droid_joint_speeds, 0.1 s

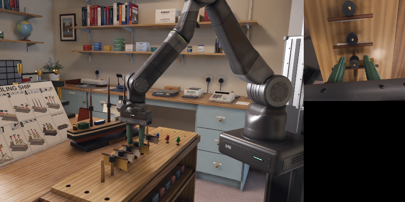R joints 21 48 91 0 41 -51, 490 -236 86, 0 0 -100, 51 -86 0, 37. Torso joints 488. Base. Camera 928 543 403, -54 -82 -18, -84 54 3

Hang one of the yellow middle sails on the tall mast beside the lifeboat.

[0.00, 0.00, 0.00, 0.00, 0.00, 0.00, 0.67, 0.000, 0.000, 0.000, 0.00]
